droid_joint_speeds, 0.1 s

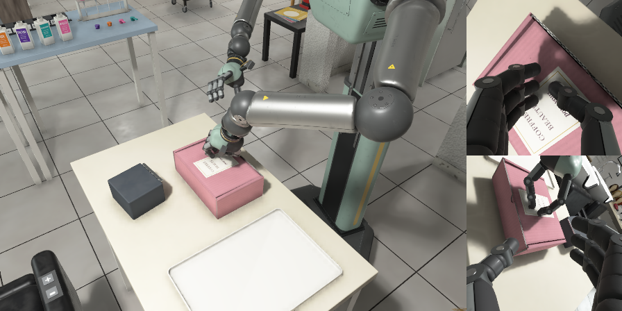R joints 9 58 -55 125 -6 -9 76, 424 -46 172, 49 78 -38, 68 -6 73, 64, tips 0 -41 145, 23 41 147, 0 41 147, -23 41 147. L joints 59 47 -83 100 -50 -2 97, 492 90 101, 5 -55 -83, -79 49 -37, 10, tips 0 14 144, 23 -13 146, 0 -14 147, -23 -13 147. Torso joints 846. Base. Camera 735 883 805, -26 -71 -66, -94 34 0

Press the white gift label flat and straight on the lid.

[0.01, -0.01, 0.00, -0.01, -0.01, 0.00, 0.01, 0.45, 0.000, 0.000, 0.000, 0.000, 0.000, 0.000, 0.000, 0.000, 0.000, 0.000, 0.000, 0.000, 0.02, -0.02, 0.01, -0.02, -0.02, 0.01, 0.01, 0.91, 0.000, 0.000, 0.000, 0.000, 0.000, 0.000, 0.000, 0.000, 0.000, 0.000, 0.000, 0.000, -0.001, 0.000, 0.000, 0.00]
